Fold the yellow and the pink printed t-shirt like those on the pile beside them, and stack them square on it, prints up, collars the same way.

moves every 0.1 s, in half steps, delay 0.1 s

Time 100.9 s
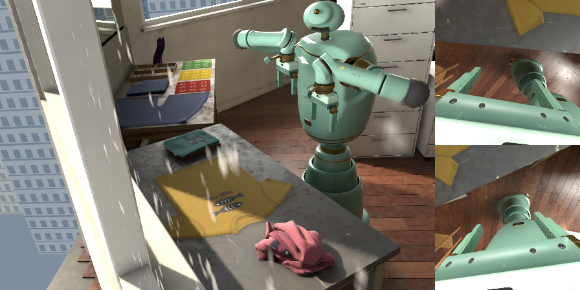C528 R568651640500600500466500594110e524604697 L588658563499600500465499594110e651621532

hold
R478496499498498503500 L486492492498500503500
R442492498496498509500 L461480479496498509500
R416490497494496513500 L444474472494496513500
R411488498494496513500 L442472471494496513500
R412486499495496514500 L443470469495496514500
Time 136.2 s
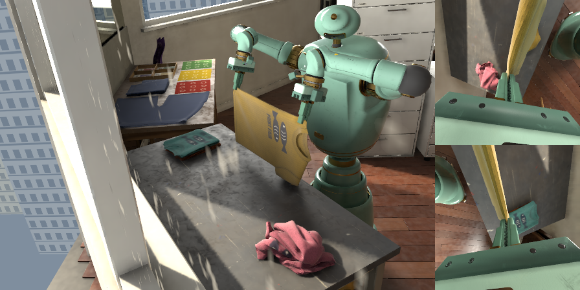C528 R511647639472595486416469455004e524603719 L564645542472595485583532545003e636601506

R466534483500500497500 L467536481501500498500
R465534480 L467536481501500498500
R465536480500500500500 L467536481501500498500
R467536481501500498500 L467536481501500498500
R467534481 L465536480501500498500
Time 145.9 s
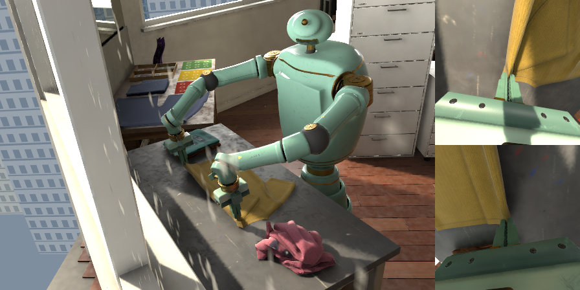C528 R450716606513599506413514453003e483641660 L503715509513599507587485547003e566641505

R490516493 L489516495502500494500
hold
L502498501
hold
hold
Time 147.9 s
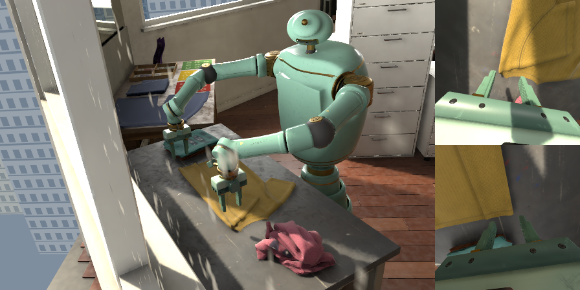C528 R448703605500600500412500452049e482633666 L500702509500600499588501547049e570634500

R552458530 L540456551501500498497
R552458530 L541458549
R554458528501500498497 L540458551
R554458528 L540458551
R552458530 L541456549
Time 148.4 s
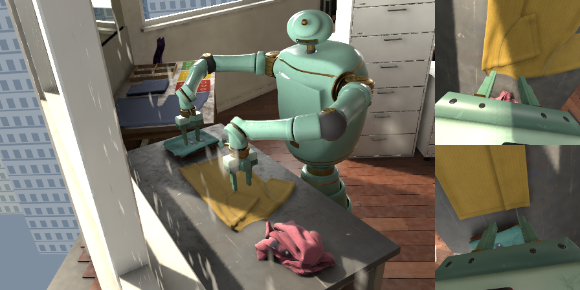C528 R462692612499600499412499452046e482625680 L511691523499600500588501547046e577625496

R552460530 L540458551
R554462531 L539460552
R560476533 L545476557
R569492537 L552490564
R573500539e515490538 L556498569
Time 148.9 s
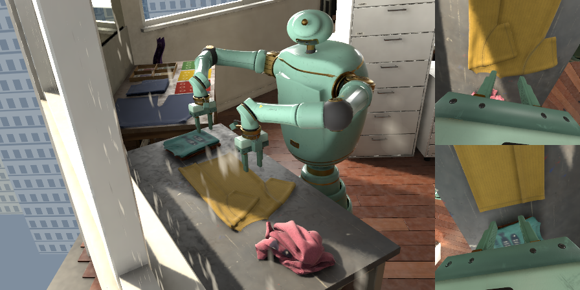C528 R477683621499600499412499452046e485619692 L522682537500600500588500547046e580617495

R567500537 L551498566500500500500
R541500525 L533498540
R516500509 L512500514
hold
hold
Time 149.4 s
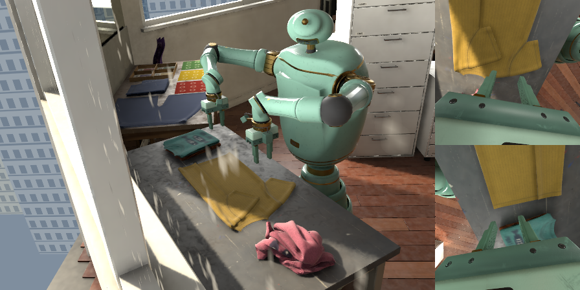C528 R488683627500600499412500452046e488618699 L531682548499600499588501547046e580614495

R508524503500500500497 L520524514501500498497
R517550504500500500495 L540548526500500500494
R520560507 L548560529
R520558507500500500497 L546558528
R521558505 L548558529
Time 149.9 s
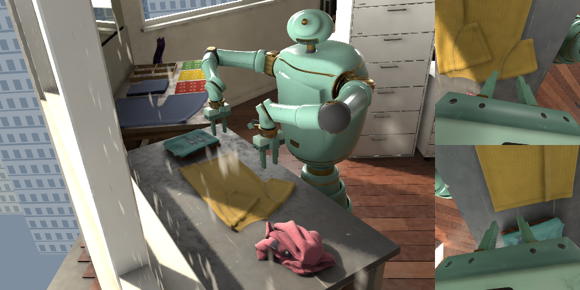C528 R491694628500600500412500452038e488622699 L539692552500600499588500547040e579619495

R521558505 L548558529500500500495
R521558505 L549558528
R520558507500500500495 L549558528500500500497
R520558507 L546556528
R518558506 L545556527
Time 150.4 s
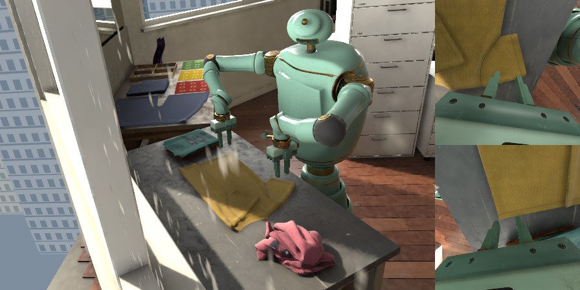C528 R497710629500600500412500452033e487631698 L551709560500600499588501548032e577630496

R512554504 L529554518
R504548501 L511550505
R500538500 L502538501
R500526500 L500526500
R500512500 L500512500
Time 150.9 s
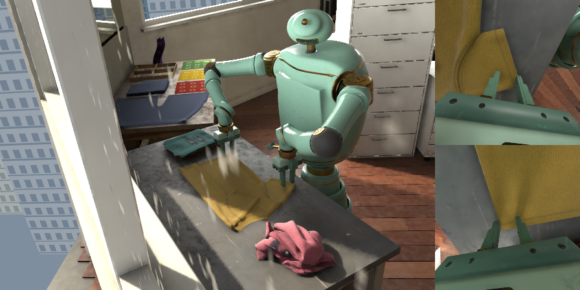C528 R499723630500600500412500452033e487639696 L556721563500600499588500548032e575641498

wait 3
L500504500
L500506500
hold
hold
R502504501500500500490 L500506500500500500492
R502504501500500500490
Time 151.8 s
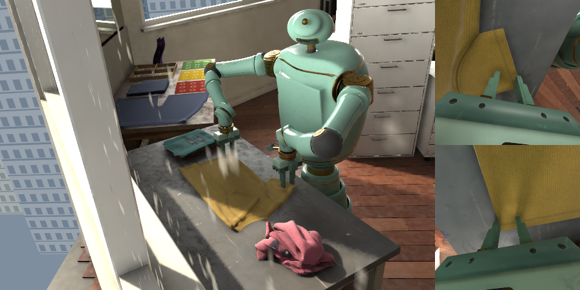C528 R499723630500600500412500452033e487640696 L556722563500600499588500548032e576643498

R502502501501500498490
R502502501501500498504
hold
hold
L501506498500500500503
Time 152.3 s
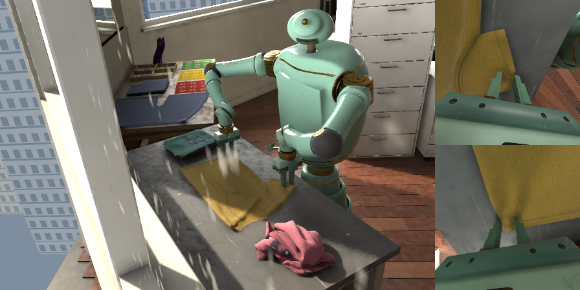C528 R499723630500600500412499452028e487640695 L556722563500600500588500548025e576643498

hold
R500502503501500498492 L500506500500500500490
L500506500500500500490
hold
R502504501 L501506498500500500504
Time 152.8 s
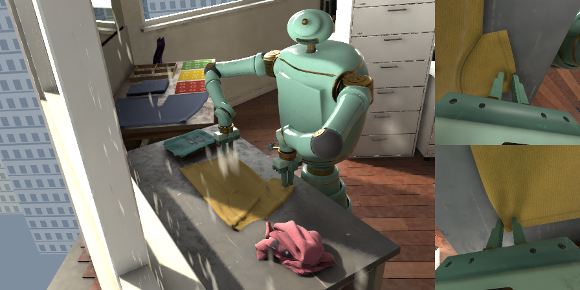C528 R499723630500600500412500452020e487640696 L556722563500600500588500547018e576643498

R502504501500500500495 L501506498500500500497
hold
hold
hold
R502502501501500498494 L500506500500500500493
hold
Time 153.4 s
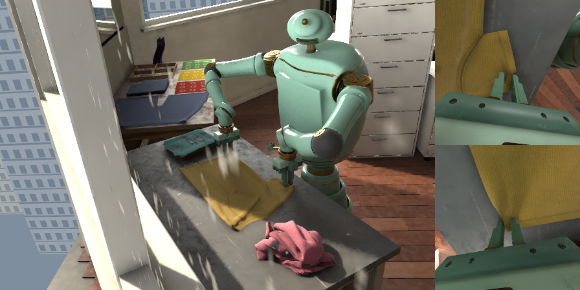C528 R498723630499600499412499452015e487640696 L556722563500600500588500547015e576643498

hold
hold
R502504501500500500497 L501506498500500500497
hold
R502502501501502498503 L501506498500500500504
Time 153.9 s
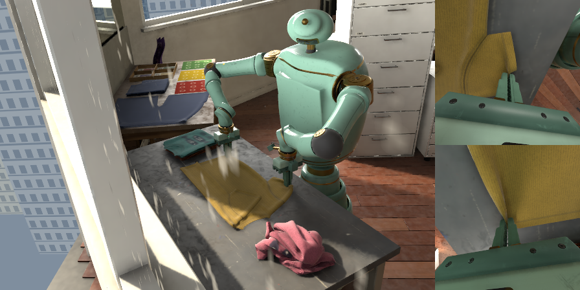C528 R499723630499600499412499452005e487640696 L556722563499600500588500547003e576643498

hold
hold
R500500500500500500500 L500500500
hold
R500500500
hold
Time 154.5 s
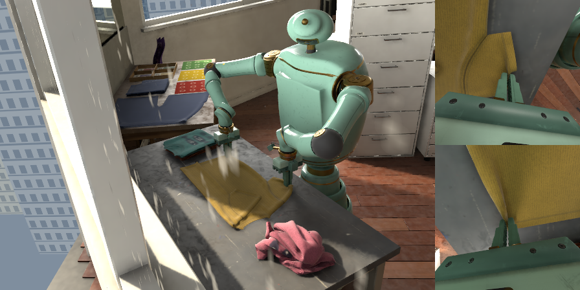C528 R499723629500600500412500453006e487640695 L556722563500600500588500547004e576643498

hold
R500500500500500500495 L500500500500500500495
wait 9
R502502501
hold
hold
R497492500 L495476497
R494480501501498498500 L489452492
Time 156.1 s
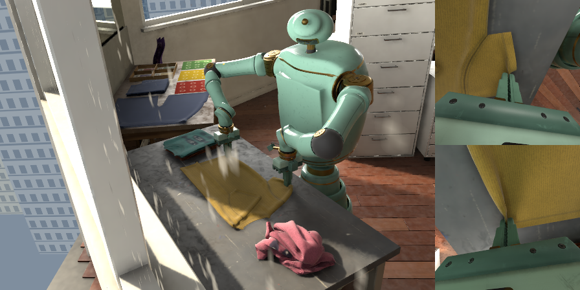C528 R499723629499600500412499453004e487640696 L556722563500600500588500547002e576643498

R491474499 L483442490
R491472496 L476444488
R489474492 L470448484
R484474491 L462452478
R483476490 L454456475
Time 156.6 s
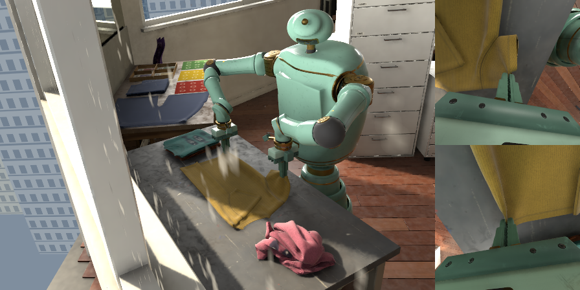C528 R496717629500600500412500452004e487636696 L550708560499600500588501547002e577631496

R481480489 L448460473
R478484487502500497500 L445466471501498496500
R475484487502500494500 L442470468503500492500
R473486486504500491500 L438478466506500492500
R474490484505500489500 L435484464507500490500
